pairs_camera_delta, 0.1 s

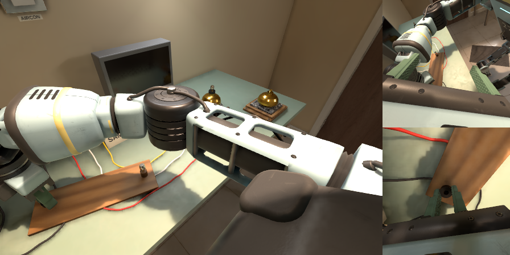R -337 168 417, 0 77 64, 90 28 -34, 23. L -284 62 136, 71 8 70, 29 87 -39, 110. Base. Camera 1218, 0 -77 -64

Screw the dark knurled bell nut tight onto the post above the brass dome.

R: position x=+0 y=-4 z=-3 grip=-22
